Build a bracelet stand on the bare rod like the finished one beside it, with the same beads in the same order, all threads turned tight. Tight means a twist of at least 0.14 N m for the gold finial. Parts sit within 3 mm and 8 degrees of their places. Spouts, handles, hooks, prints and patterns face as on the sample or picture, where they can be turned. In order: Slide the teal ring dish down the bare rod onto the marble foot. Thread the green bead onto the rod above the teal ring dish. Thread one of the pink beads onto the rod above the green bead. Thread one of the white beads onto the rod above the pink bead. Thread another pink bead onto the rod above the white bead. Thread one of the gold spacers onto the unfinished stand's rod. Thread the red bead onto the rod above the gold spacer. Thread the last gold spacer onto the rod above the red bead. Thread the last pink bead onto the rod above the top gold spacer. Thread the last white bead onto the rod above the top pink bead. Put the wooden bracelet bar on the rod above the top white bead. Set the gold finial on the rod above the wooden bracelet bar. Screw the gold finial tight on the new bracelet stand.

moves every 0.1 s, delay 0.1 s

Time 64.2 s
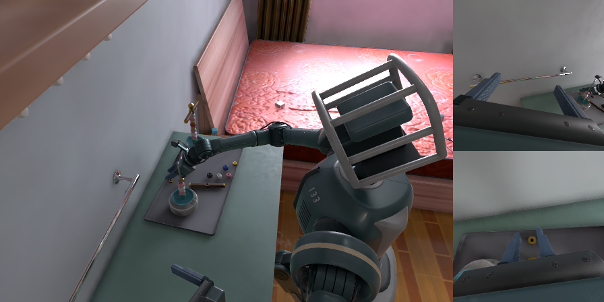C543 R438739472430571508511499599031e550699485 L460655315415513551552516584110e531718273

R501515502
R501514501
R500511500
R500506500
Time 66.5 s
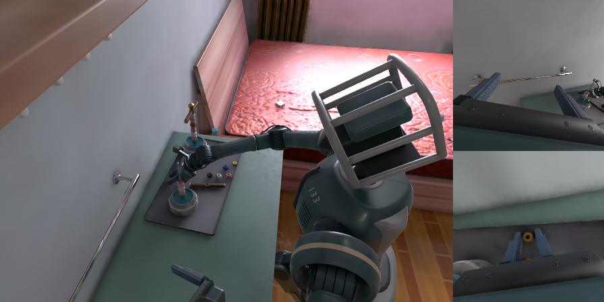C543 R439747473430571508511499599023e551702483 L460655315415513551552516584110e531718273

hold
hold
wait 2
R500490500
R501479500
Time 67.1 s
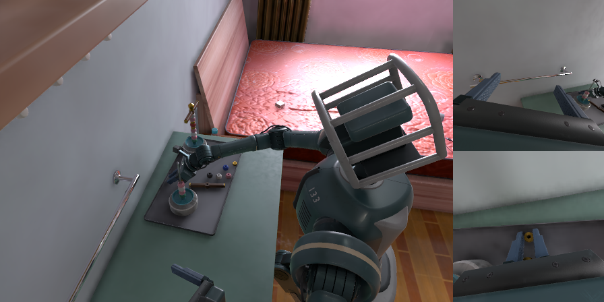C543 R439747473430571508511499599019e551702483 L460655315415513551552516584110e531718273

R504467498500497500500
R508461495500493500500
R513455490500489500500
R517451487500485500500
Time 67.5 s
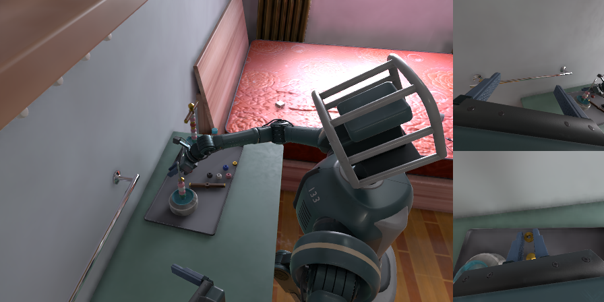C543 R441733471430571504505499600019e552698487 L460655315415513551552516584110e531718273

R520450486500483500500
R520450485500483500500
R520451483500483500500
R520452480500483500500
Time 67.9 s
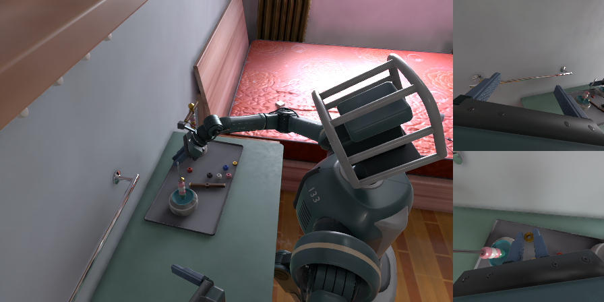C543 R449712465431571488482499598019e557690494 L460655315415513551552516584110e531718273

R520454476499485500500
R519457471499486500500
R517460468500487500500
R516464467500489500500
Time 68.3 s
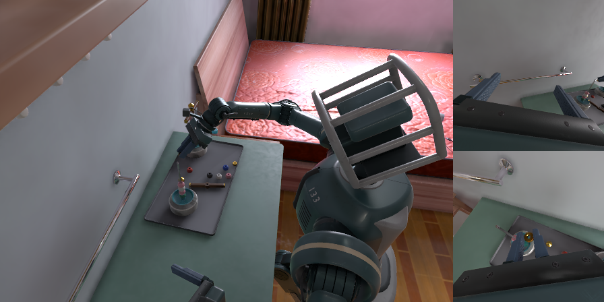C543 R457693454435571473461500592019e558683497 L460655315415513551552516584110e531718273

R512477471500492500500
R507490477500495500500
R503499487
hold
